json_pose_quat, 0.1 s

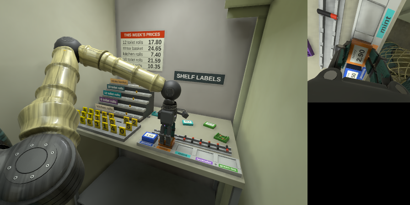R 331 -597 890, -1 0 -100, -78 63 1, 51. Camera -212 -368 1249, 92 -26 -30, -26 -96 4
{"arm": {"position": [0.331, -0.597, 0.890], "rotation": [0.003, 0.432, -0.902, -0.002], "gripper": 0.051}}

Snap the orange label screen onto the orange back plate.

{"arm": {"position": [0.330, -0.597, 0.884], "rotation": [0.000, 0.432, -0.902, 0.001], "gripper": 0.042}}
